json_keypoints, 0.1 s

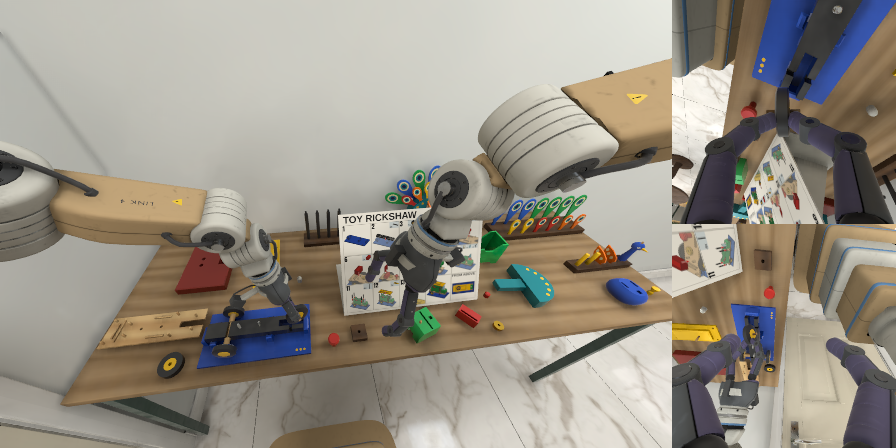R 303 -113 1039, 1 33 -95, -100 -4 -3, 85, tips 0 -51 146, 0 50 147. L 388 59 891, 0 -22 -98, 91 41 -9, 7, tips 0 11 145, 0 -13 146. Base. Head -7 41. Camera 104 -11 1402, 75 -9 -66, -12 -99 0
{"right": {"points": [302.1, -151.7, 1152.2, 355.6, -110.5, 1040.1, 251.0, -114.9, 1037.4], "thumb": [0.0, -51.1, 145.7], "index": [0.0, 50.2, 146.7]}, "left": {"points": [388.1, 85.4, 1007.6, 400.1, 64.4, 889.3, 375.8, 53.5, 891.8], "thumb": [0.0, 10.7, 144.8], "index": [0.0, -12.7, 145.6]}, "base": [0.0, 0.0, 0.000], "head": [-0.124, 0.714]}

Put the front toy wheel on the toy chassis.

{"right": {"points": [280.1, -151.9, 1195.1, 332.2, -134.2, 1076.3, 227.8, -141.9, 1075.5], "thumb": [0.0, -51.0, 145.7]}, "left": {"points": [394.8, 77.8, 998.8, 405.6, 71.2, 879.0, 385.8, 68.7, 879.0], "thumb": [0.0, -19.6, 125.2], "index": [0.0, 31.3, 113.7]}}
